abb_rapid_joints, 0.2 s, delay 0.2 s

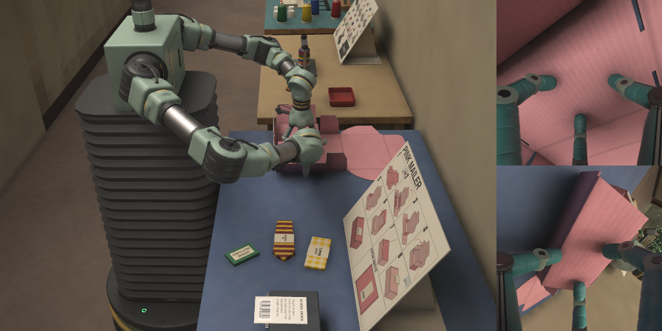R joints 71 48 -89 94 -70 52 99, 500 -104 92, 2 79 -61, 0 61 79, 58, tips 0 -32 137, 34 21 141, -34 20 141. L joints 69 23 -84 93 -144 108 125, 491 79 15, 0 0 -100, 0 100 0, 68, tips 0 49 145, 37 -19 144, -33 -17 143. Torso joints 345. Base. Camera 434 -1546 980, -7 84 -54, 100 6 -4
T_ROB_R: MoveAbsJ [70.9,48.0,-89.2,94.3,-69.6,51.7,99.4], vmax, fine, tool0;
T_ROB_R: g_MoveTo 58.3;
T_ROB_R: Set_thumb [0.0,-32.1,137.4];
T_ROB_R: Set_index [34.4,20.6,141.1];
T_ROB_R: Set_middle [-33.8,19.8,141.3];
T_ROB_L: MoveAbsJ [68.7,22.8,-83.5,92.8,-144.0,108.0,124.6], vmax, fine, tool0;
T_ROB_L: g_MoveTo 68.3;
T_ROB_L: Set_thumb [0.0,48.6,144.5];
T_ROB_L: Set_index [36.7,-18.9,143.6];
T_ROB_L: Set_middle [-32.5,-16.7,143.4];
Set_torso [344.8];
Set_base [0.0,0.0,0.0];

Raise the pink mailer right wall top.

T_ROB_R: MoveAbsJ [69.4,44.4,-89.3,94.0,-69.7,48.5,101.6], vmax, fine, tool0;
T_ROB_R: g_MoveTo 58.6;
T_ROB_R: Set_thumb [0.0,-35.1,142.6];
T_ROB_R: Set_index [33.4,18.6,141.1];
T_ROB_R: Set_middle [-33.6,19.6,141.3];
T_ROB_L: MoveAbsJ [67.1,22.5,-83.6,92.4,-144.8,106.4,125.3], vmax, fine, tool0;
T_ROB_L: g_MoveTo 74.5;
T_ROB_L: Set_thumb [0.0,37.4,144.4];
T_ROB_L: Set_index [44.7,-34.1,145.7];
T_ROB_L: Set_middle [-36.4,-22.6,144.4];
Set_torso [343.8];
Set_base [-0.1,0.5,0.1];
